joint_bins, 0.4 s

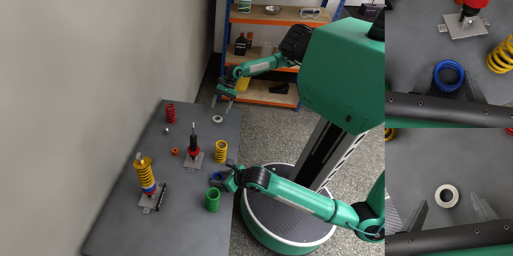R joints -55 26 41 134 -115 59 -34, 270 -453 829, 56 21 -80, 36 -93 1, 78. L joints 24 11 -51 97 -140 56 -19, 523 -123 785, 27 -70 -66, -93 -36 0, 52. Torso joints 658. Base. Camera 872 259 1584, -37 -61 -70, -85 53 -2

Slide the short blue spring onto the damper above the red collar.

128 128 128 128 128 128 128 180 130 129 129 133 128 132 130 97 128 128 128 128
